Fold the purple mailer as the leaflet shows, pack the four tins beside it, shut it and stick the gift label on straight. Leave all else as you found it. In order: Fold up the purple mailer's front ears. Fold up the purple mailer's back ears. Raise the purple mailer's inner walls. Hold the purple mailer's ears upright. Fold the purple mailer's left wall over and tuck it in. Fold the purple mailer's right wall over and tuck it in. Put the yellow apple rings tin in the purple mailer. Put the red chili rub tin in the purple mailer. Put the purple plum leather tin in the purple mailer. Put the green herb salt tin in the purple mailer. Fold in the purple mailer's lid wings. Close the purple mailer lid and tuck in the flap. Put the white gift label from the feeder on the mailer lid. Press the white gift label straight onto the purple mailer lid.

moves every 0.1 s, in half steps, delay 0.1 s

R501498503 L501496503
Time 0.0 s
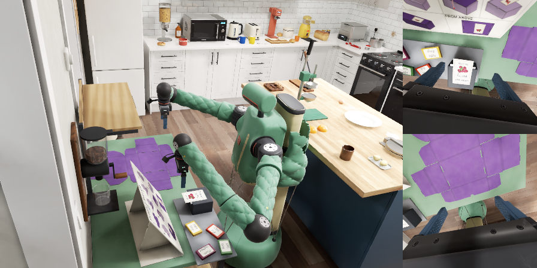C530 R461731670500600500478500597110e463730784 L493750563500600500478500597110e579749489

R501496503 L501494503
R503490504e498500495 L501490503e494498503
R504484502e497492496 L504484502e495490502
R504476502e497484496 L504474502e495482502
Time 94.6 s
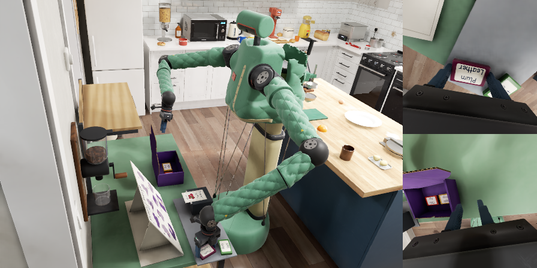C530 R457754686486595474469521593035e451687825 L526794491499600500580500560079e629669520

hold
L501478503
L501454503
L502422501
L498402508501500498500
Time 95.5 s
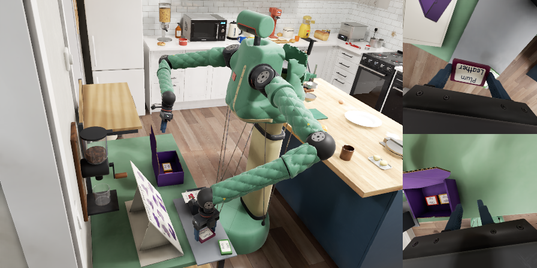C530 R457754686486595474469521593035e451687825 L523773500503600502581496558079e634661520

L463486612509510487500
L464484610508508489500
L464484610507508490500
L463484612504508493500
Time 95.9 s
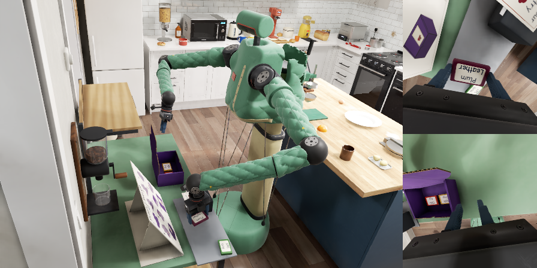C530 R457754686486596474469521593035e451687825 L515770521512599506584487553079e628667519

L462488609504506497500e448538500
L462488609502504501500
L459488607499502506500
L458490609496502512500
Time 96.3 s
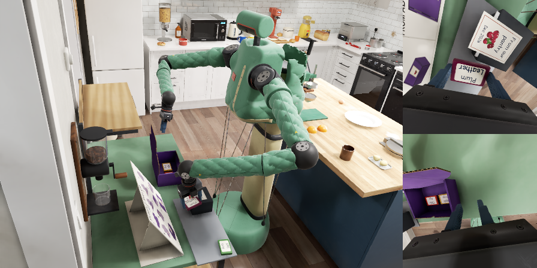C530 R457754686486595474469521593035e451687825 L507768544514599507586485549079e620673519

L457490606495500518500
L457490606494500520500
L459490607492502519500
L459492607489504517500e438546510
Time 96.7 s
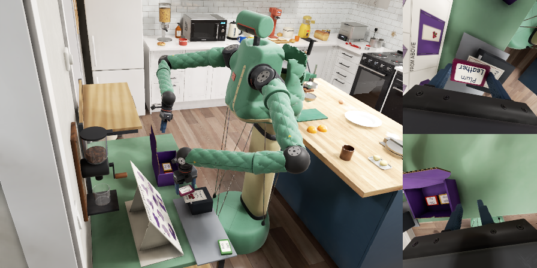C530 R457754686486595474469521593035e451687825 L498767565502600503587497549079e613680520

L460492605489506512500
L460492605490508510500
L462494609489510508500
L464496606490510506500
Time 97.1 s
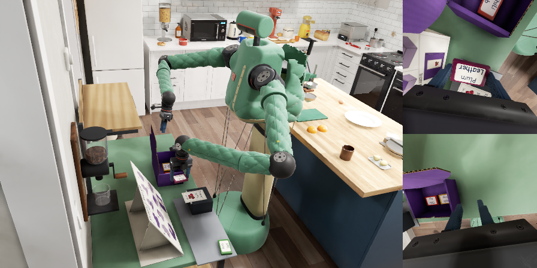C530 R457754686486595474469521593035e451687825 L489766586493600496589508545079e601689523

L462498609492512502500
L461498608496512500500e395556539
L461502611499510497500
L461504608503510495500
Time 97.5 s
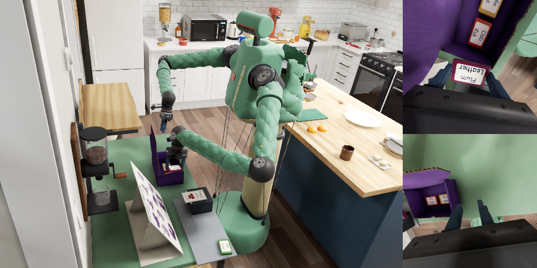C530 R457754686486595474469521593035e451687825 L481766608491599492592511537079e583701529

L460506610506510494500
L460508610506510492500
L463510607506508492500
L463508603508508493500
